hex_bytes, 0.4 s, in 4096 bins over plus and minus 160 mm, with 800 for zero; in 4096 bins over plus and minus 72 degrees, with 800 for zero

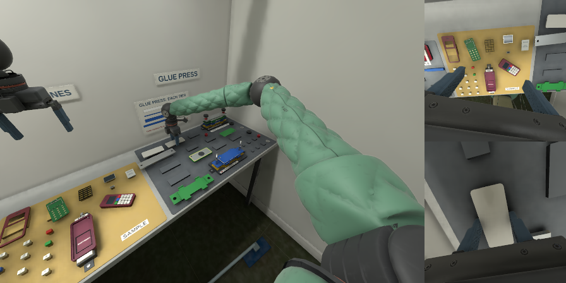R -234 531 733, 0 100 0, 64 0 -77, 51. L -508 228 366, 0 100 0, 92 0 38, 110. Base. Camera 550, 0 59 81, 100 -1 0

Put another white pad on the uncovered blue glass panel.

82F8606C08008008008E8804800803800800800000800800800
